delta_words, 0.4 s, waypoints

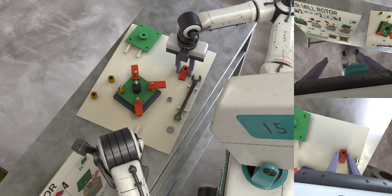R 101 1199 775, 0 100 0, 94 0 -35, 32. L -64 874 246, 0 100 0, 23 0 97, 128. Base. Camera 1221, -2 87 49, 100 3 0

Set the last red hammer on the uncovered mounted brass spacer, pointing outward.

R right 0 tipaway 0 close 13 B500500500
